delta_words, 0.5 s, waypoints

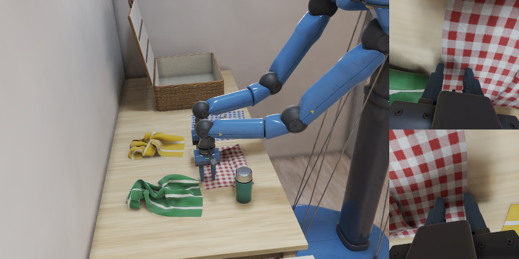R -12 911 1290, 0 100 0, -100 0 -9, 34. L -2 911 1140, 0 100 0, 100 0 9, 34. Base. Camera 926, -3 52 86, 100 6 0

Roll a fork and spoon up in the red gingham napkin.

R down 4 L down 5 B500500500
